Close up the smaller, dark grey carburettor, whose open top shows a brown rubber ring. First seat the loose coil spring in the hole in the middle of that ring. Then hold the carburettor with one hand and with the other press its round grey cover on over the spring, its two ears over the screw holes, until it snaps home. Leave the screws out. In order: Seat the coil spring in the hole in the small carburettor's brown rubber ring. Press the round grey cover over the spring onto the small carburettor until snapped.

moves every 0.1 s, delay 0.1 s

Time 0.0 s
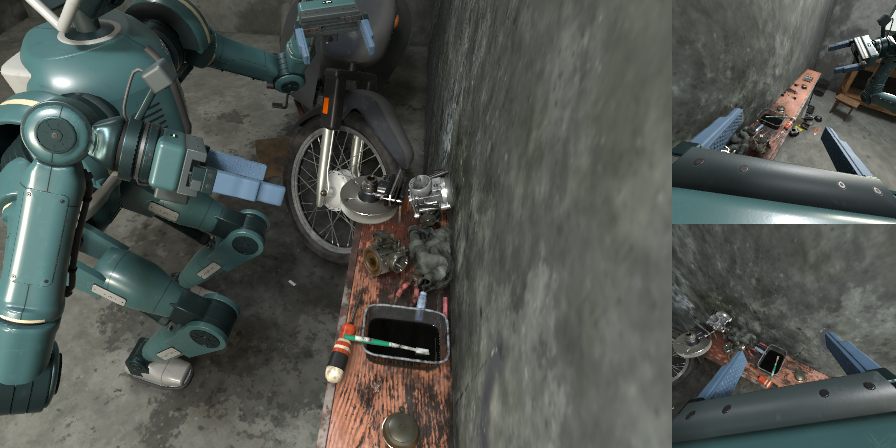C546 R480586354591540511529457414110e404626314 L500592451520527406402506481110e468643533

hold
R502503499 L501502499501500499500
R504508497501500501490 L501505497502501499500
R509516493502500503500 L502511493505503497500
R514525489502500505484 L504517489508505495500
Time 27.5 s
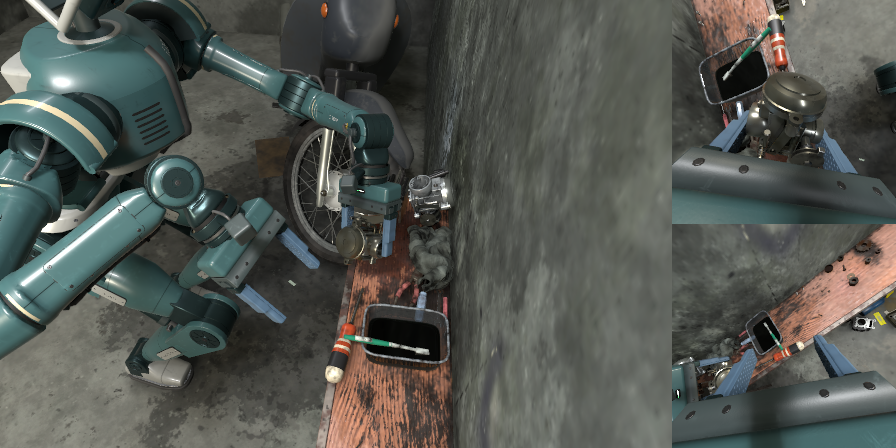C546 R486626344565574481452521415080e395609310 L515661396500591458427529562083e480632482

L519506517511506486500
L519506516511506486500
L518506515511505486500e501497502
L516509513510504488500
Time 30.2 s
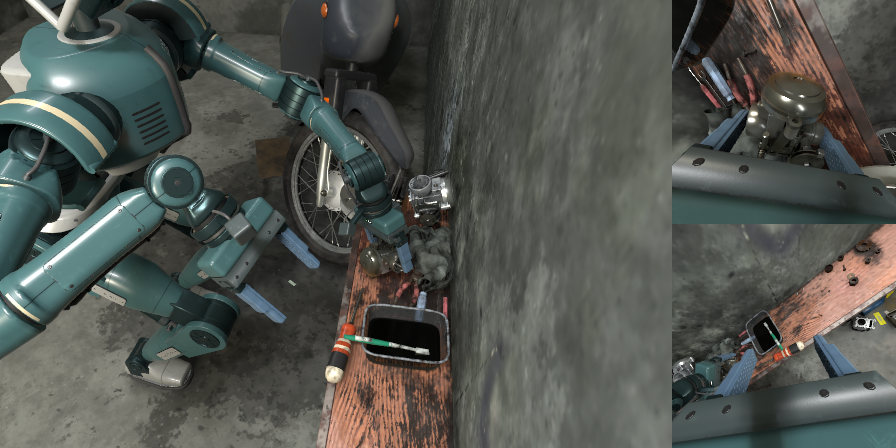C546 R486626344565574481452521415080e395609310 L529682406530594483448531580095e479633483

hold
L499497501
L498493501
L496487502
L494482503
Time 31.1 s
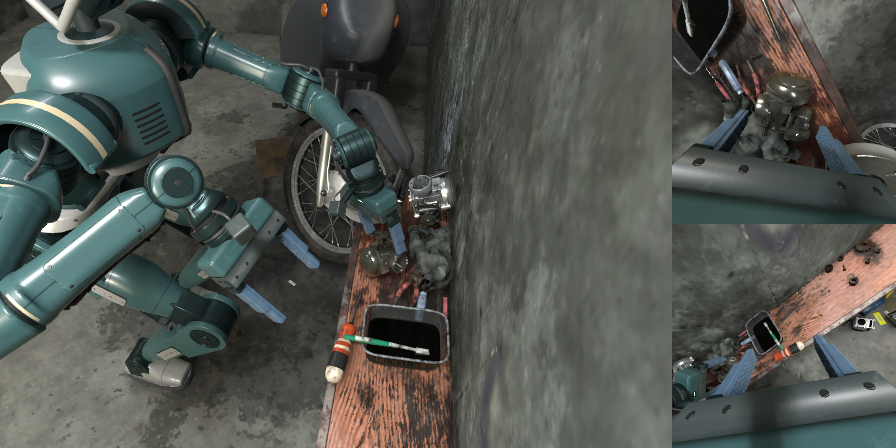C546 R486626344565574481452521415080e395609310 L524669409530594483449531580099e481630487

L480462507
L482467506
L487476504
L491485502
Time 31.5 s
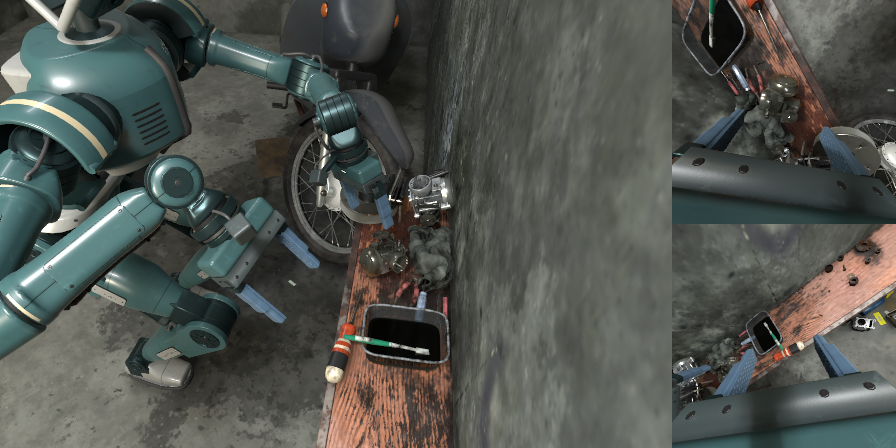C546 R486626344565574481452521415080e395609310 L516654411531594483449531580105e484625491

L496493501
hold
hold
hold
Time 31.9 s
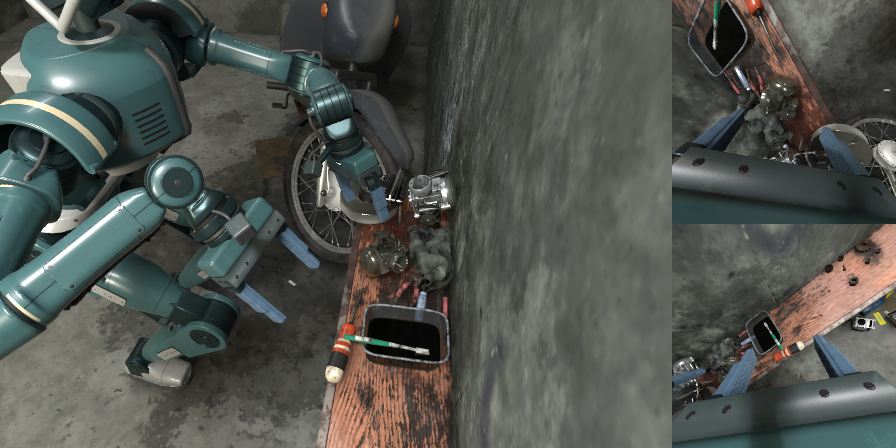C546 R486626344565574481452521415080e395609310 L514651412531594483449531580105e484623491

hold
hold
hold
hold
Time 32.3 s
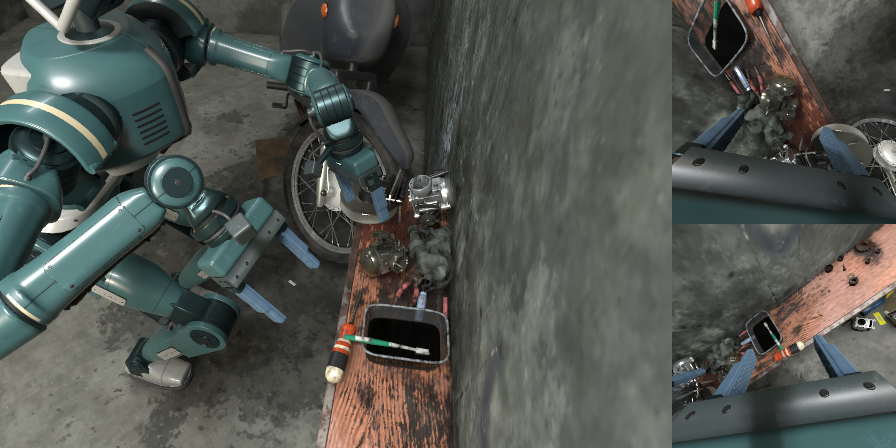C546 R486626344565574481452521415080e395609310 L514651412531594483449531580105e484623491

hold
hold
hold
hold
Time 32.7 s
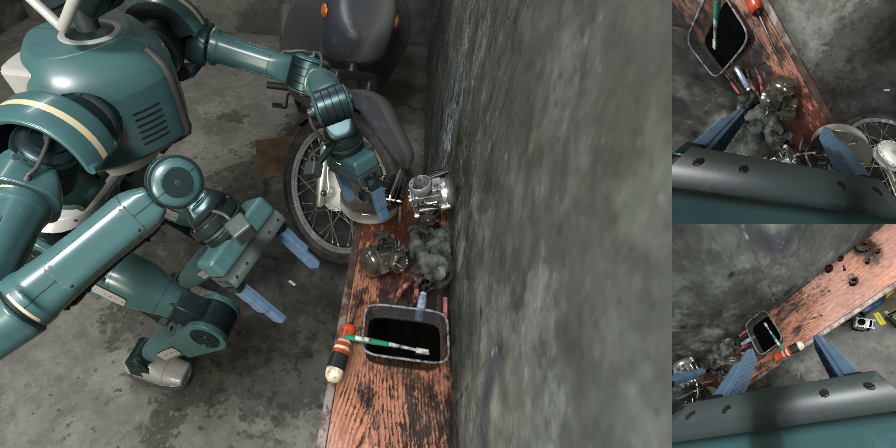C546 R486626344565574481452521415080e395609310 L514651412531594483449531580105e484623491

done
